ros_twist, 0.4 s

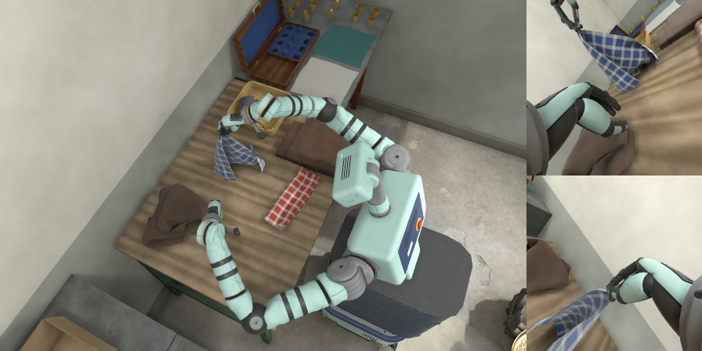R 706 -10 1095, 34 15 -93, 85 37 37, 0, tips 12 42 102, 16 47 104, 4 33 101. L 637 202 929, 15 -21 -97, -56 79 -26, 22, tips 13 -22 105, 18 -57 105, 4 -56 105. Base. Camera 185 601 2148, 27 -43 -86, -89 -45 -5

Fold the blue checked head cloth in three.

right_twist: {linear: {x: 0.000, y: 0.000, z: 0.000}, angular: {x: 0.00, y: 0.00, z: 0.00}}
right_gripper: {position: 0.000}
right_thumb: {thumb_x: 0.000, thumb_y: 0.000, thumb_z: 0.000}
right_index: {index_x: 0.000, index_y: 0.000, index_z: 0.000}
right_middle: {middle_x: 0.000, middle_y: 0.000, middle_z: 0.000}
left_twist: {linear: {x: 0.000, y: 0.000, z: 0.000}, angular: {x: 0.00, y: 0.00, z: 0.00}}
left_gripper: {position: 0.022}
left_thumb: {thumb_x: 0.000, thumb_y: 0.000, thumb_z: 0.000}
left_index: {index_x: 0.000, index_y: 0.000, index_z: 0.000}
left_middle: {middle_x: 0.000, middle_y: 0.000, middle_z: 0.000}
cmd_vel: {linear: {x: 0.000, y: 0.000}, angular: {z: 0.000}}
